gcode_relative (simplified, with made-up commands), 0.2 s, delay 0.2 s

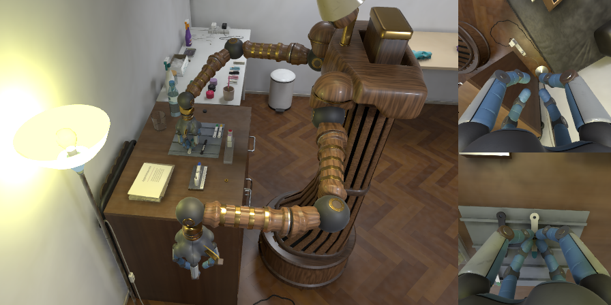R 710 16 875, 0 0 -100, 76 -65 0, 11, tips 0 -15 177, 16 1 177, 1 16 177, -16 -2 177. L 502 780 1018, 0 0 -100, -17 99 0, 33, tips 0 26 179, 26 0 179, 0 -26 178, -27 0 179. Base. Camera 311 1361 2062, 10 -74 -67, -99 -14 0

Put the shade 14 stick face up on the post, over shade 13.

T1 G91 G1 X0.1 Y1.1 Z26.7 A0.0 B0.0 C0.0 S0.0
T2 G91 G1 X0.0 Y0.0 Z0.0 A0.0 B0.0 C0.0 S32.9
